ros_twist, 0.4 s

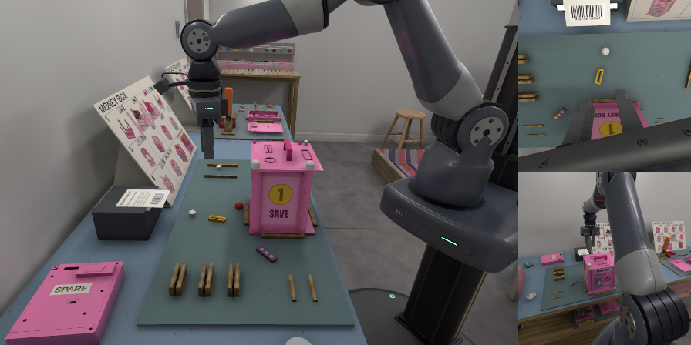R 545 -290 186, -1 0 -100, -27 -96 0, 31. Base. Camera 797 305 443, -49 -75 -44, -84 53 4

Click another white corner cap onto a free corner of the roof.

twist: {linear: {x: 0.048, y: -0.049, z: -0.174}, angular: {x: 0.00, y: 0.00, z: 0.00}}
gripper: {position: 0.031}
cmd_vel: {linear: {x: 0.000, y: 0.000}, angular: {z: 0.000}}
